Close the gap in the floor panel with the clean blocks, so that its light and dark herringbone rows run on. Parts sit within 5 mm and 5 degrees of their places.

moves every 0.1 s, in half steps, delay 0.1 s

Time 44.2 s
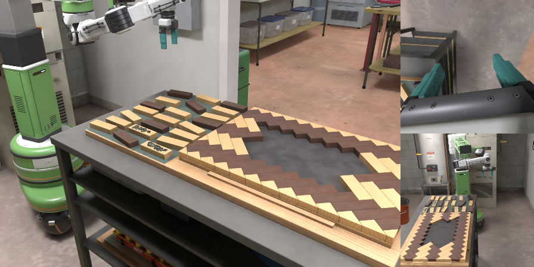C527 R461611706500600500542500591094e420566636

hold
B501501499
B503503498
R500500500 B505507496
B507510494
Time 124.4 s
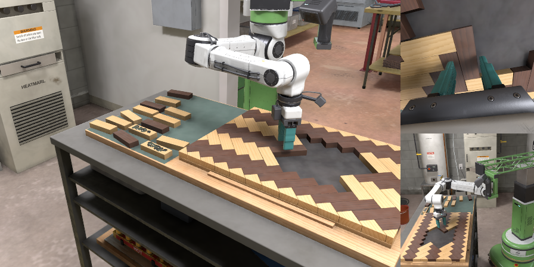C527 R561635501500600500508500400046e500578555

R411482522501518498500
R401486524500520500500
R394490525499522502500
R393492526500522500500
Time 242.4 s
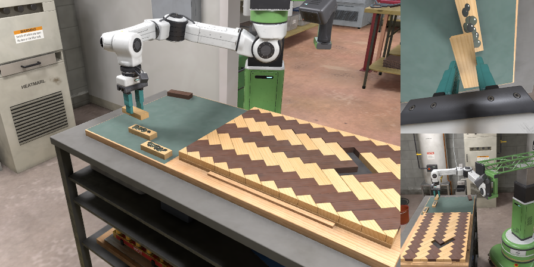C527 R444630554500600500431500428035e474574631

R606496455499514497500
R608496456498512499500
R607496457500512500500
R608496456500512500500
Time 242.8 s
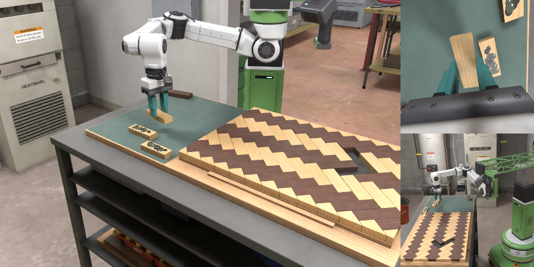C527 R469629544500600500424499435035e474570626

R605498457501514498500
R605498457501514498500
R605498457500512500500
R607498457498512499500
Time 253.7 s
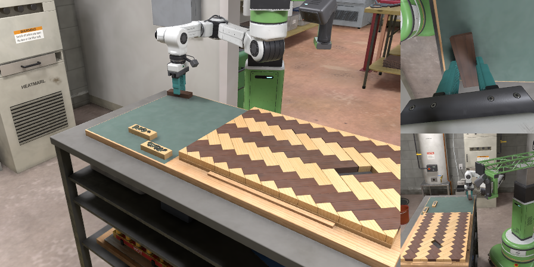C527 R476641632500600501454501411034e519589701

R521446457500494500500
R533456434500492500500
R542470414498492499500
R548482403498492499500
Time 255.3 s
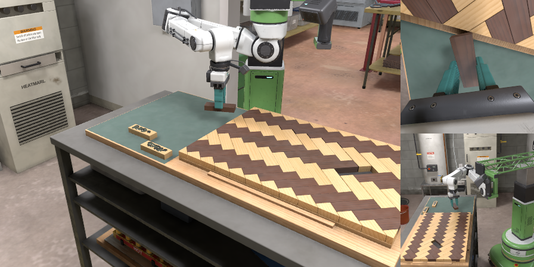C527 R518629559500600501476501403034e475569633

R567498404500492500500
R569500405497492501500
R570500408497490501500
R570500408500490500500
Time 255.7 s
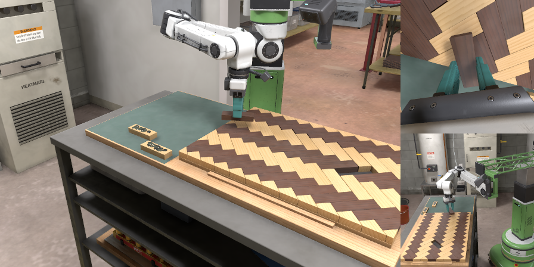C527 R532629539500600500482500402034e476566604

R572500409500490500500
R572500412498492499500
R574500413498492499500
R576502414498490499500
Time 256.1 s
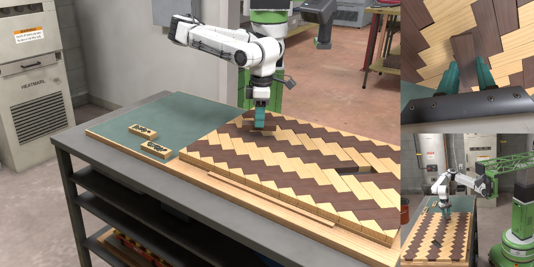C527 R547629520500600501489501401034e485566579

R579502416498490499500
R579500416499490502500
R581500416499490502500
R582502419498490499500
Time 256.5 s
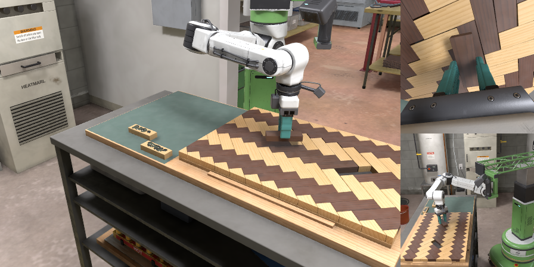C527 R564629503499600501496501400034e499568558

R583504422498492499500
R585502423498492499500
R586502424498490499500
R588502425498490499500
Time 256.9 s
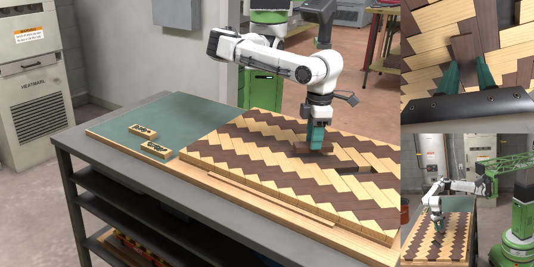C527 R582630486500600501502501400034e517570543

R588504429500490500500
R581508439499492502500
R566512449497494501500
R546514466498496499500
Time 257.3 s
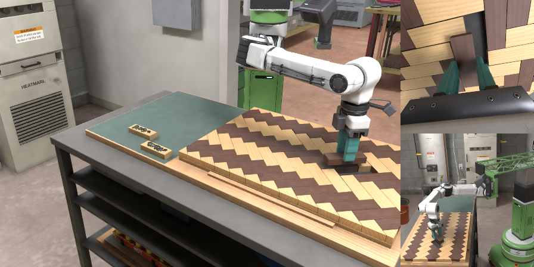C527 R599632473499600501509501400034e540574532

R526516477
R510510490
R504502497
hold
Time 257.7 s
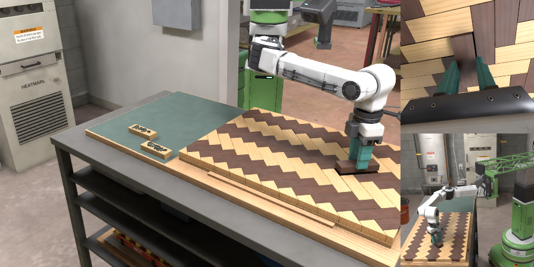C527 R605634469500600501510501401034e549577529

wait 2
R500498500500498500500
R498500499
R499500497498500499500
R497504496
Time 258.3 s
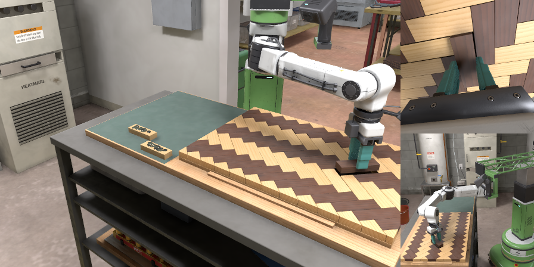C527 R605634469500600500511500401034e549577529

R498508499
R500512500
R502516501
R502516501
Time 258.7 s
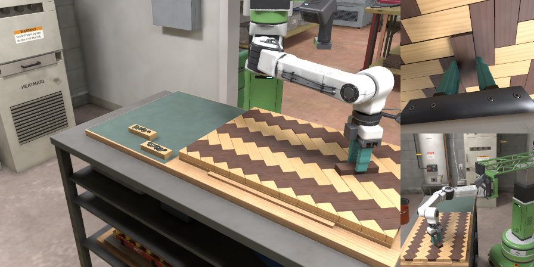C527 R604636468500600500510500401034e548578529

R500512500
R500506500
R500504500
R499502502500500500512
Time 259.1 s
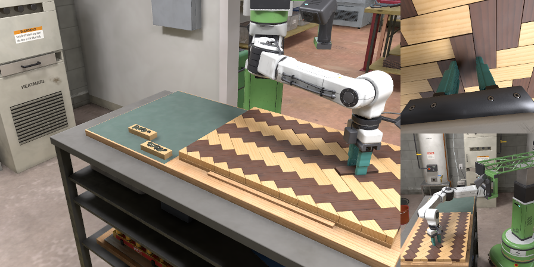C527 R604639468500600500510500401034e548579529

hold
hold
hold
hold
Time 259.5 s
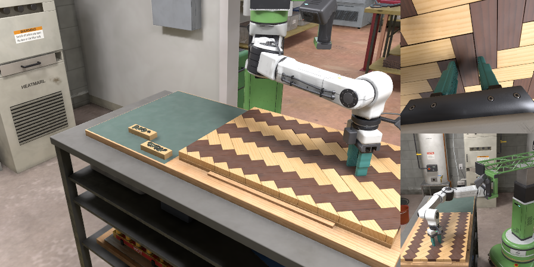C527 R604639468500600500511500401045e548579529

R500500500
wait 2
R500484500500500500540
R501466503500500500540
R499446506500500500540
R498434512500500500540
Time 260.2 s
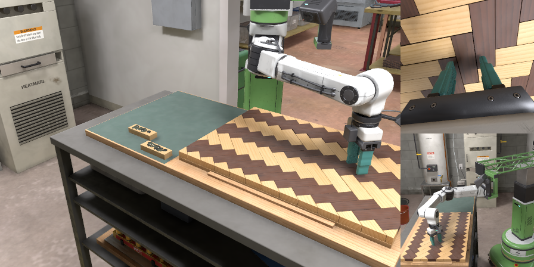C527 R604636468500600500510500401048e548578529

R494422520500500500537
R494418528
R492416536
R489420542
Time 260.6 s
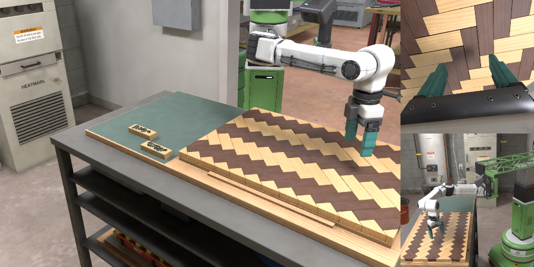C527 R603621472500600500511499401084e546569532

R491436538
R491456529
R496476516
hold
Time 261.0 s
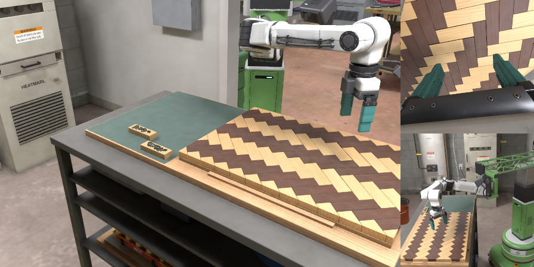C527 R601608480500600499511499401094e541561535

hold
hold
hold
hold
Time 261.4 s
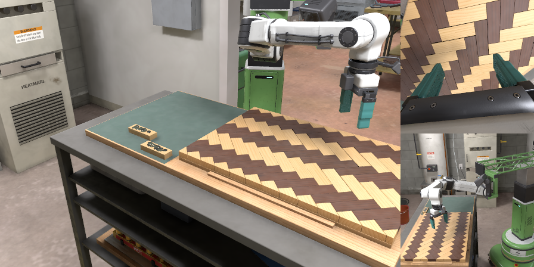C527 R601606480500600500510500401094e541561536

hold
hold
hold
hold
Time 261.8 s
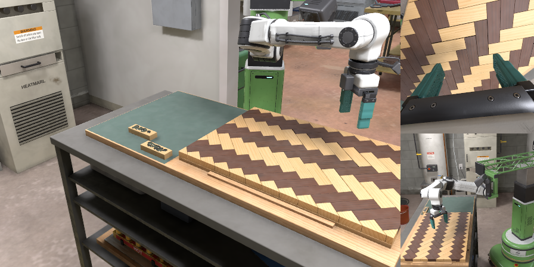C527 R601606480500600500511500401094e541561535

done
